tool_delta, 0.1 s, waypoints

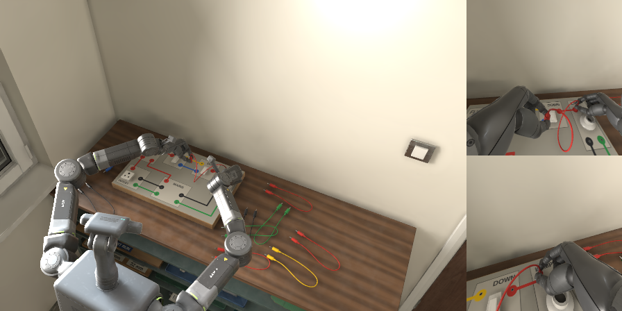R -3 1459 1243, -27 76 59, 88 -6 47, 0, tips 21 37 123, 23 53 124, 7 45 63, -10 43 56, -22 42 51. L -163 1366 1239, 58 80 -16, -25 -2 -97, 0, tips 11 -37 124, 16 -58 126, 6 -45 63, -10 -44 55, -22 -42 51. Base. Camera 2364, 1 74 68, 100 -2 0

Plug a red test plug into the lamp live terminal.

R496501508502499497500t497520492i497481491m500500500r500500501l501499501 L499499500499500500500t504484495i503516494m500500500r501500500l501501500 B500500500
